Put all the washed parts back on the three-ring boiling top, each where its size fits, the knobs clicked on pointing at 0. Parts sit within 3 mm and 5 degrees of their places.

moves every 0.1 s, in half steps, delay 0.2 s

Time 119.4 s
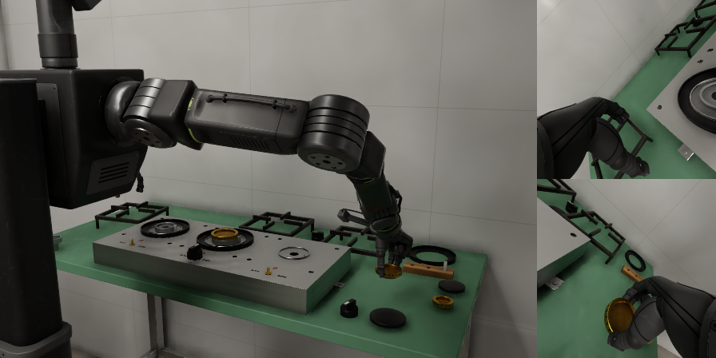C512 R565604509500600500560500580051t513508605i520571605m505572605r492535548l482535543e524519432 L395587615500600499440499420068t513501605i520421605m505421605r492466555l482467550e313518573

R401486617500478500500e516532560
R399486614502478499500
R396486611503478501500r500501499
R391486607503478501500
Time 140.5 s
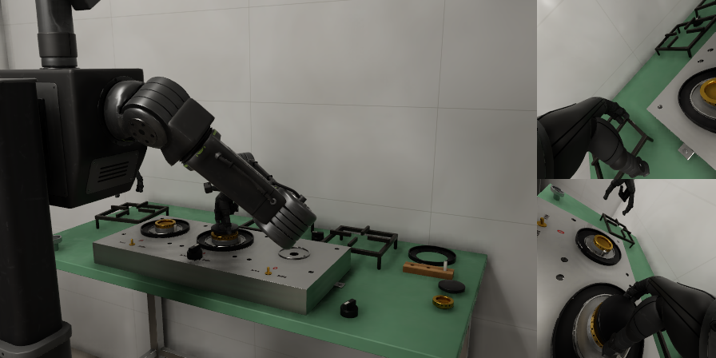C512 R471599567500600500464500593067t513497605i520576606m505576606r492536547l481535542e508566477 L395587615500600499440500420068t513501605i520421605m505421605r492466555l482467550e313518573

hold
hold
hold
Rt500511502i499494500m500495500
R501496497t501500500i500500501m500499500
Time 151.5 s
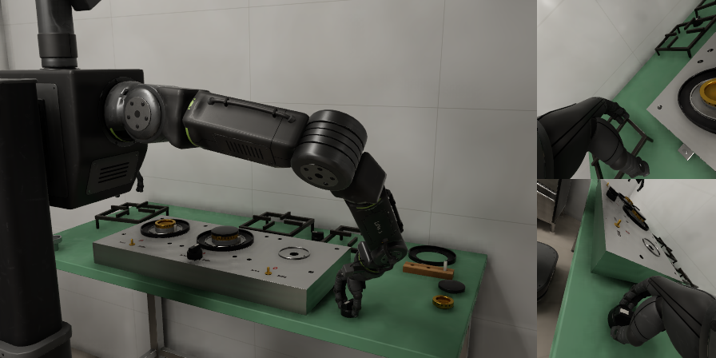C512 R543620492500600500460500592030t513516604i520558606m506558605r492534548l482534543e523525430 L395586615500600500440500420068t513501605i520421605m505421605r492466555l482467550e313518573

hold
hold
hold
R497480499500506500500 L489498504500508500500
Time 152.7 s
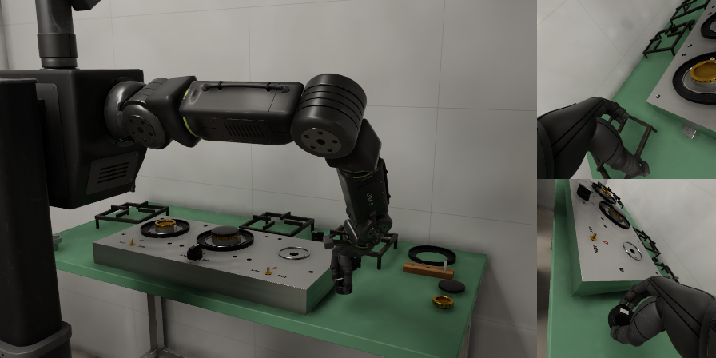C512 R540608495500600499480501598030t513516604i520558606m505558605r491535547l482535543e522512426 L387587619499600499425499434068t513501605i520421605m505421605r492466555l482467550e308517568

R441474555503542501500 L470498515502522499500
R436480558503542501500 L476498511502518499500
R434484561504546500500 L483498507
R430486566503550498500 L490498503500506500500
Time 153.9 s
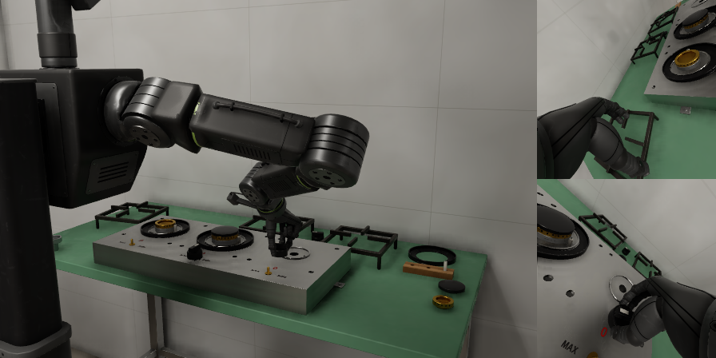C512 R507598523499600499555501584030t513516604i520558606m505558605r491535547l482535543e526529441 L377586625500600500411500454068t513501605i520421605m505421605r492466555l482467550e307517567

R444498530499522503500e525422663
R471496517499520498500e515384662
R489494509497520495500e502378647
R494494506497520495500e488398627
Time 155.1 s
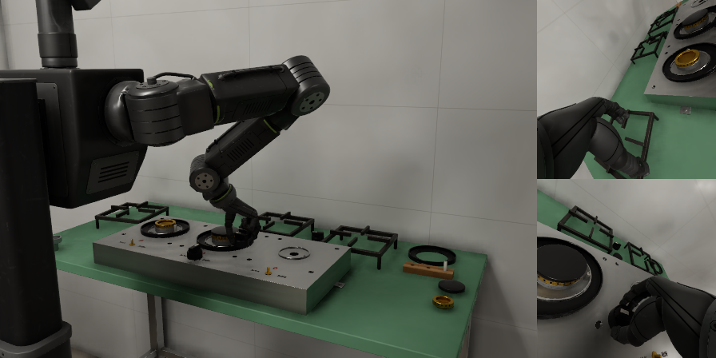C512 R482597538499600500588501547030t513516604i520558605m505558605r491536547l482535542e515504508 L377587625500600500411500454068t513501605i520421605m505421605r492466555l482467550e306517566

R403494540500552500500e386490582
R420496533499542503500e408496557
R449498520498528501500
hold
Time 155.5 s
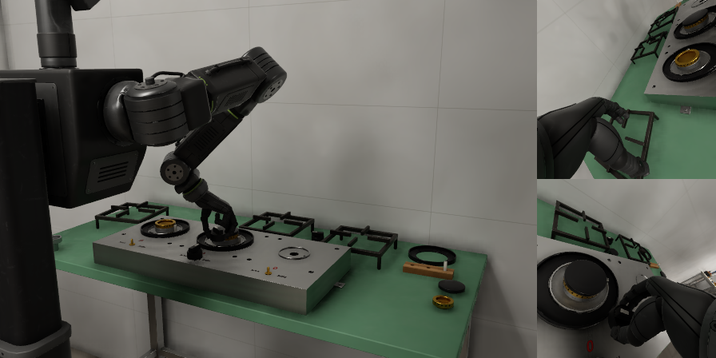C512 R467596545500600500598500520030t513516604i520558605m505558605r491536547l482535542e494499526 L377586625500600500411500454068t513501605i520421605m505421605r492466555l482467550e306517566

hold
R499498498501500502500
hold
hold
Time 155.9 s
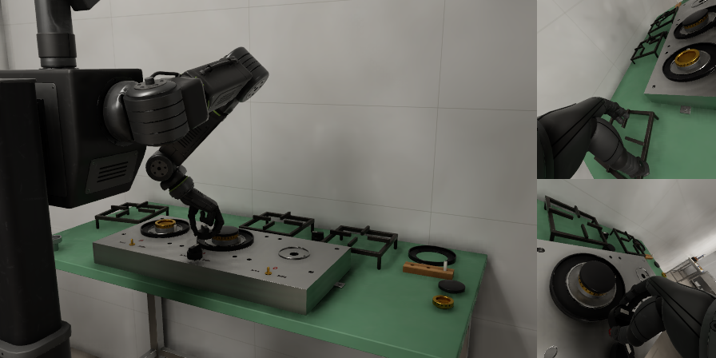C512 R461596548500600499600500508030t513516604i520558605m505558605r491536547l482535542e487499530 L377587625500600500411500454068t513501605i520421605m505421605r492466555l482467550e306517566

hold
hold
R502500496 L502498496
hold
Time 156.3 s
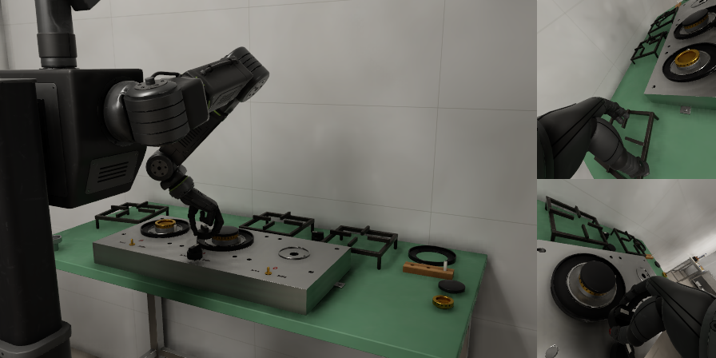C512 R461596548499600500600501508030t513516604i520558605m505558605r491536547l482535542e487499530 L377587625500600500411500454068t513501605i520421605m505421605r492466555l482467550e306517566

hold
L502496496
hold
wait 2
R492498502498506501500
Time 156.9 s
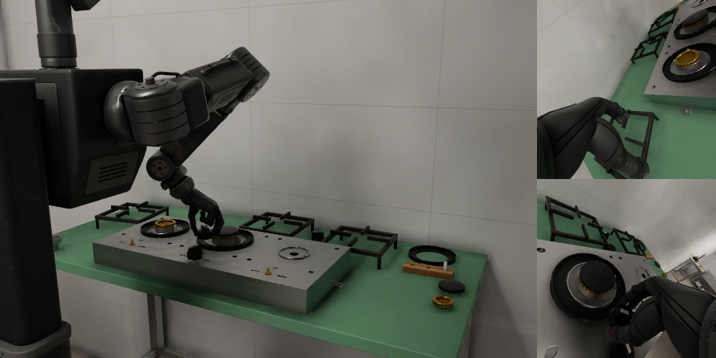C512 R461596548499600500600501508030t513516604i520558605m505558605r491536547l482535542e487499530 L377586625500600500411500454068t513501605i520421605m505421605r492466555l482467550e306517566

R489498504
R490498503498506501500
R496498500
hold
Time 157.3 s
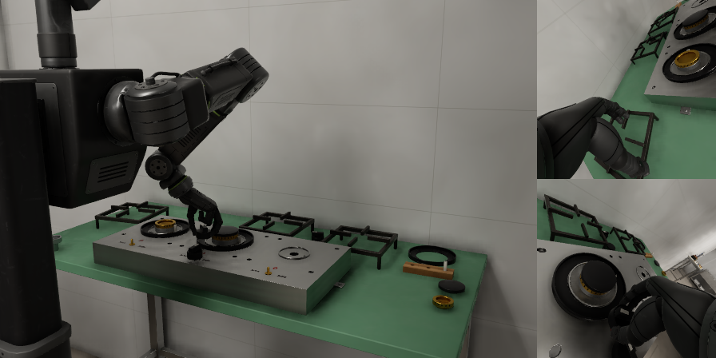C512 R460596548499600499600501506030t513516604i520558605m505558605r491536547l482535542e487500530 L377586625500600500411500454068t513501605i520421605m505421605r492466555l482467550e306517566

hold
R490498503498506501500e483498507
R489498504e482498508
Re483498507
R496498500500502500500
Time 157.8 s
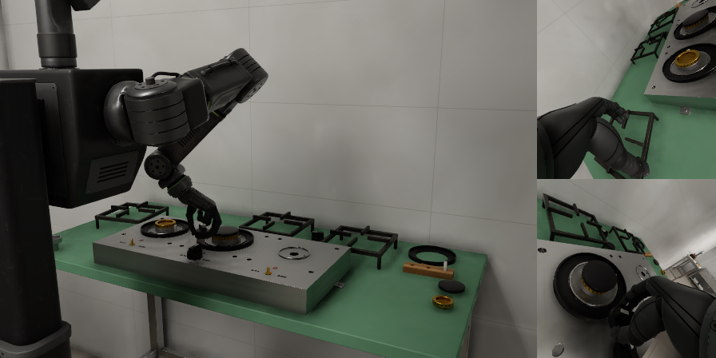C512 R459596548499600499600501504030t513516604i520558605m505558605r491536547l482535542e486500531 L377586625500600500411500454068t513501605i520421605m505421605r492466555l482467550e306517566

hold
hold
R501488509500496500500
R498478524500492500500
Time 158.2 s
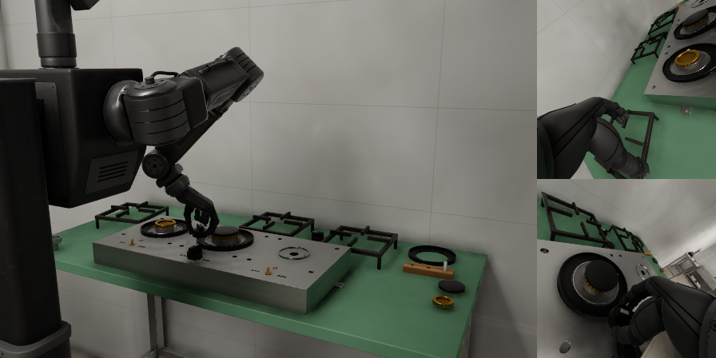C512 R458596549499600498600501502030t513516604i520558605m505558605r491536547l482535542e484499531 L377586625500600500411500454068t513501605i520421605m505421605r492466555l482467550e306516566

R498476552502486499500
R497484578502482499500
R496496601502478499500e485522511
R495506616502474499500e483538514
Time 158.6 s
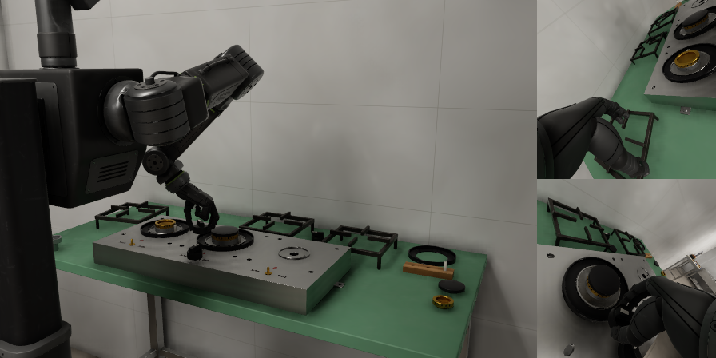C512 R458594553499600498600501505030t513516604i520558605m505558605r491536547l482535542e484498531 L377586625500600500411500454068t513501605i520421605m505421605r492466555l482467550e306516567

R497514622504472500500e486554515
R497518622504472500500e486566515
R497522610504474500500e488572511
R498524593504478500500e487570510
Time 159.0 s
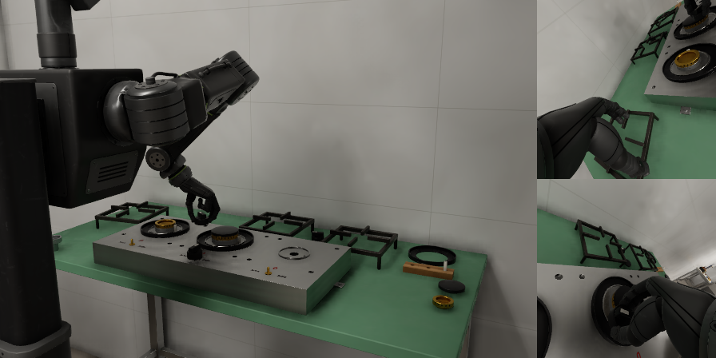C512 R456594570499600498598501518030t513516604i520558605m505558605r491536547l482535542e481502533 L377586625500600500411500454068t513501605i520421605m505421605r492466555l482467550e306517566

R501526569504482500500e487564505
R501526546503486498500e487550505
R500518523e492534502
Re496516500
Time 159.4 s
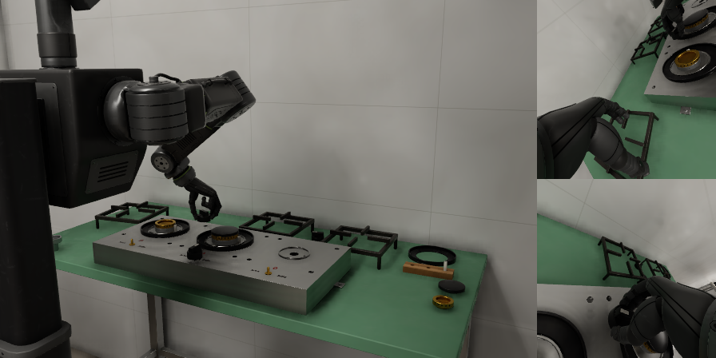C512 R456598587500600499595501531030t513516604i520558605m505558605r491536547l482535542e479513535 L377586625500600500411500454068t513501605i520421605m505421605r492466555l482467550e306517566

R500504500
hold
hold
hold
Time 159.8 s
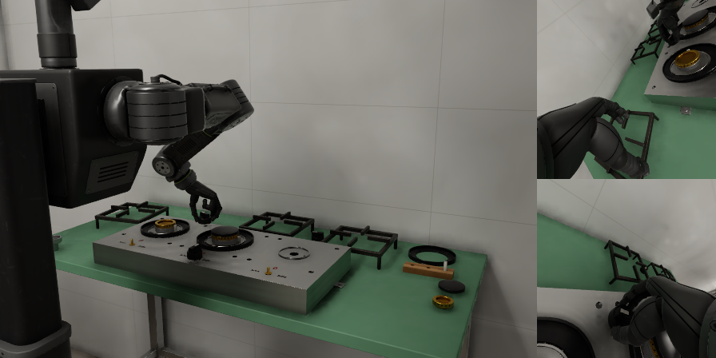C512 R455600590500600500594500534030t513516604i520558605m505558605r491536547l482535542e478517535 L377586625500600500411500454068t513501605i520421605m505421605r492466555l482467550e306517566

R501506497
R501512497e498522501
R501518497e499526498 Le502500503
R502520499e497528499
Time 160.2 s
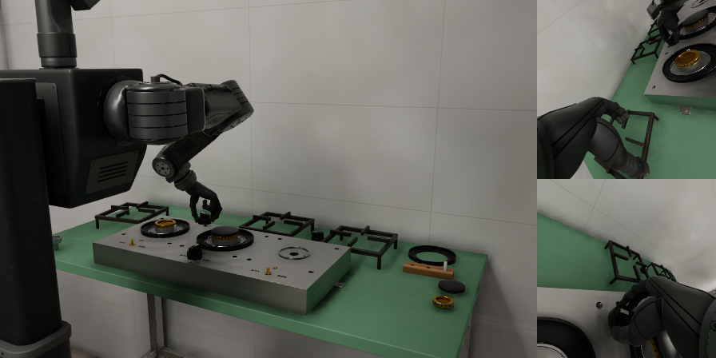C512 R455601590501600500594500534030t513516604i520558605m505558605r491536547l482535542e478517535 L377586625500600500411500454068t513501605i520421605m505421605r492466555l482467550e306517566

R502520499e496528500
R501520497
R501514497t502520495
hold
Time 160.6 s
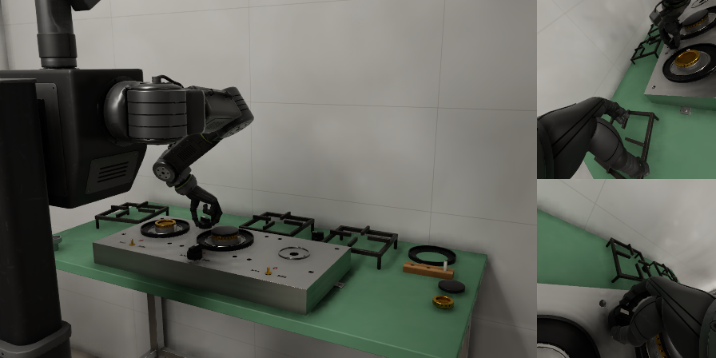C512 R456604590501600500594499534030t513516604i520558605m505558605r491536547l482535542e478521535 L377586625500600500411500454068t513501605i520421605m505421605r492466555l482467550e306517566

hold
hold
Rt501515497i499491498m500493498
Rt500505499i500497499m500497499
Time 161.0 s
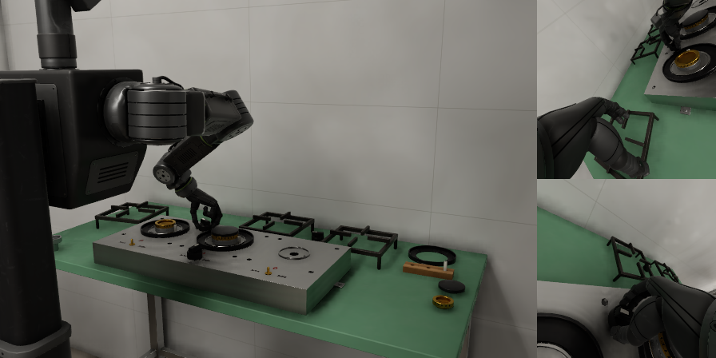C512 R456605590501600500594499534030t513516604i520558605m505558605r491536547l482535542e478522535 L377586625500600500411500454068t513501605i520421605m505421605r492466555l482467550e306517566

Rt500499500i500501500m500501500
Rt500499500i500502500
Rt500499500i500502500m500502500
Rt500498500i500502500m500503500
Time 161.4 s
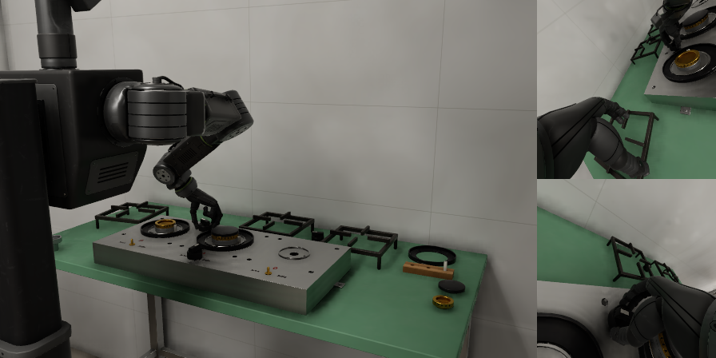C512 R456605590501600500594499534033t513514605i520559605m505559605r491536547l482535542e478522535 L377586625500600500411500454068t513501605i520421605m505421605r492466555l482467550e306517566

Rt500495500i500507500m500507500r500499501l500499501
Rt500494500i500509500m500508500r500499504
Rt500497500r500499503l501498504
Rr500499506
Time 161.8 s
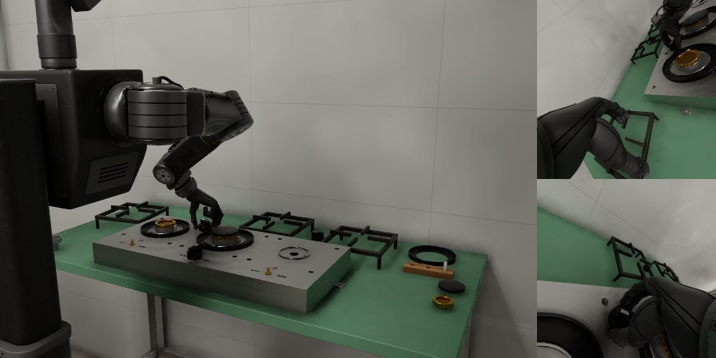C512 R456605590501600500594499534041t513511605i520564606m505564605r491535548l481535543e478523535 L377586625500600500411500454068t513501605i520421605m505421605r492466555l482467550e306517566

Rl501499505
hold
Rr500500502l500500503
hold
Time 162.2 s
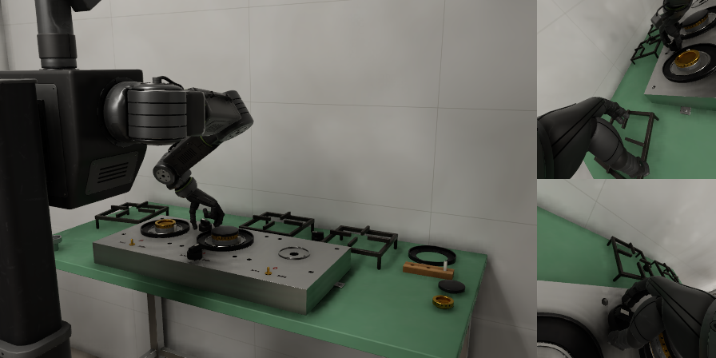C512 R456605590501600500594499534048t513509605i520569605m505569605r492534554l482533548e478523535 L377586625500600500411500454068t513501605i520421605m505421605r492466555l482467550e306517566

Rr500500501
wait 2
R501480497 L519500489t500496500i500505500m500505500
R500462496e504466500 L541502479500496500500t500490500i500511500m500511500
R507446492500496500500e512454500 L570504464500494500500t500489500i500511500m500512500
R519440485500490500500e526440492 L593504453500492500500t500490500i500511500m500512500e539494535
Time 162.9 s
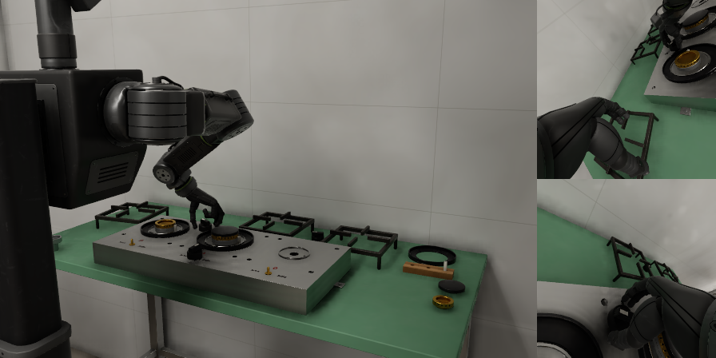C512 R455604590501600500594499534048t513509605i520569605m505569605r492534555l482533550e478522535 L378586624500600500411500454063t513499605i520423605m505423605r492466555l482467550e307517567

R546446467500480500500e553432479 L611506445500490500500t500490500i500512500m500512500
R572456449500472500500e582426457 L625506440502490499500t500490500i500510500m500505500
R596468431498464501500e601430439 L631506436502488499500t500491500i500506500m500506500
R609478421498460501500e609444425 L633508435502488499500t500498499i500503499m500504499
